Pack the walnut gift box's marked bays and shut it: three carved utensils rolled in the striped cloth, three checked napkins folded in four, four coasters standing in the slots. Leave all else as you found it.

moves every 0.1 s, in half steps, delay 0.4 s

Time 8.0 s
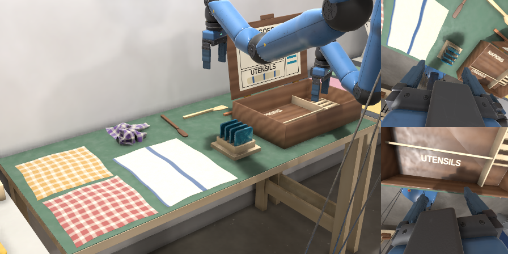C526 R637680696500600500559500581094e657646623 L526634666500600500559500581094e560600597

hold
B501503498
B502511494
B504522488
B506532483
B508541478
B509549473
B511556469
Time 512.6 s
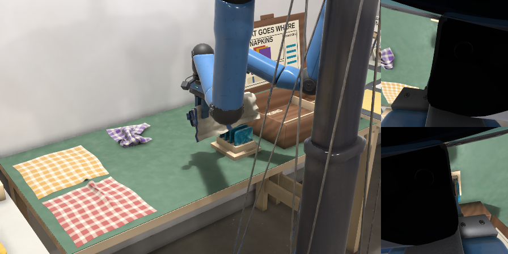C526 R537675656500600500442500581021e606635620 L514675639499600500558501419023e529635563

B499490500
B499490500
B499490500
B499490500
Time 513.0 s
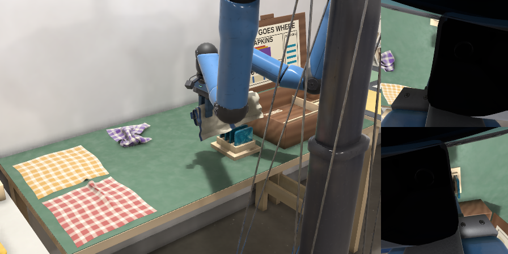C526 R541675658500600500442500581021e609635622 L518675642499600500558501419023e533635565

B499491500
B500492500
B500492500
B499493500
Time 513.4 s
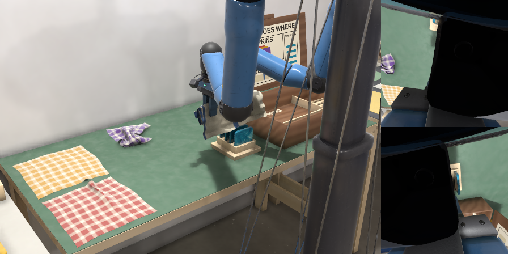C526 R545675660500600500442500581021e613635624 L522675644499600500558501419023e537635567

B499495500
B500496500
B500496500
hold
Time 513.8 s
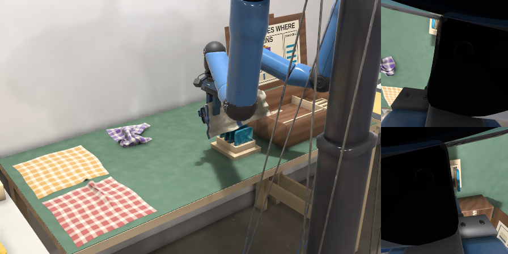C526 R548675663500600500442500581021e617635626 L525675646499600500558501419023e540635569

hold
B500499500
B500498500
B500497500
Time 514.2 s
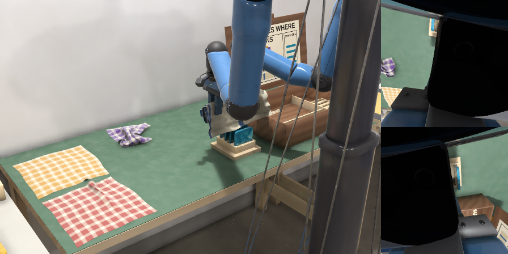C526 R550675663500600500442500581021e618635627 L527675647499600500558501419023e542635570

B499496500
B499494500
B500493500
B500492500
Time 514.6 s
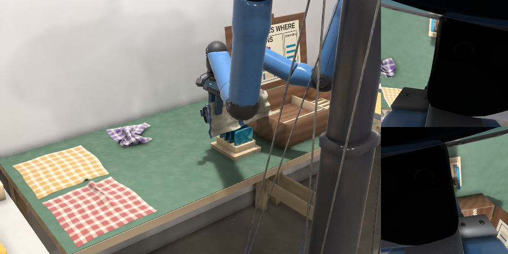C526 R550675664500600500442500581021e619635628 L527675647500600500558501419023e542635571

B499491500
B499491500
B499491500
B499490500
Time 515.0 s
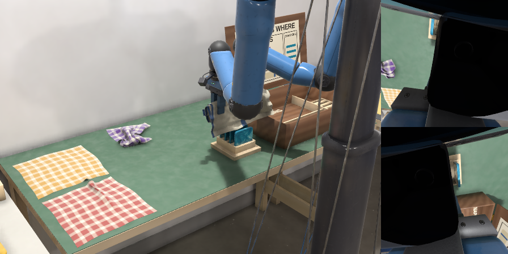C526 R552675665500600500442500581021e621635629 L529675648499600500558501419023e544635572

B499489500
B499490500
B499490500
B500490500
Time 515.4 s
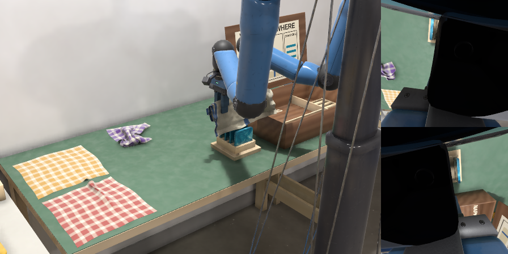C526 R556675667500600500442500581021e624635631 L533675651499600500558501419023e548635574

B500491500
B499492499
B499492500
B499493500
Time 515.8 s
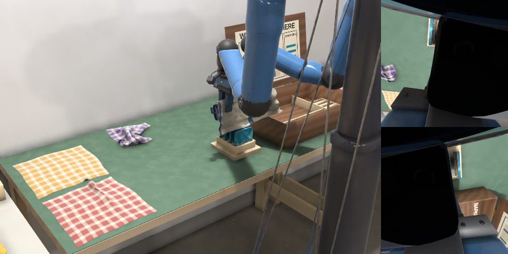C526 R560675669500600500442500581021e628635633 L537675653499600500558501419023e552635576

B500494500
B500496500
B500497500
hold
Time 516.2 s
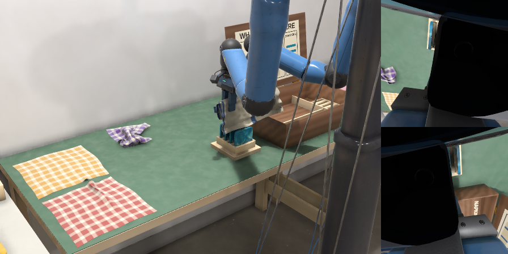C526 R563675671500600500442500581021e632635635 L540675655499600500558501419023e555635578

B500499500
B500499500
B500498500
B499497500
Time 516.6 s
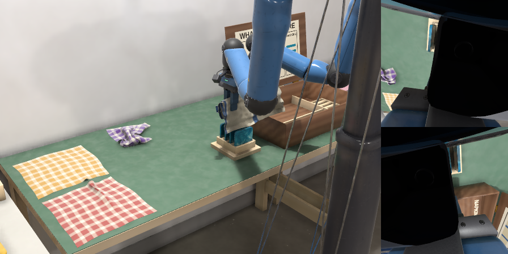C526 R565675672500600500442500581021e633635636 L542675656499600500558501419023e557635579

B499495500
B500494500
B500493500
B499493500
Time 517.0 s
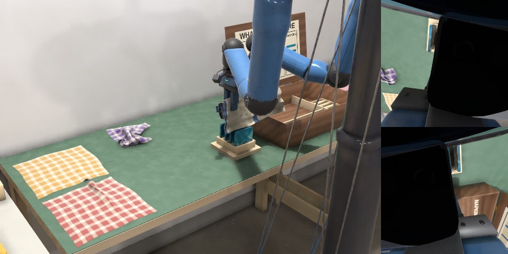C526 R565675673500600500442500581021e634635637 L542675656499600500558501419023e557635580

B499492500
B499491500
B499490500
B499490500
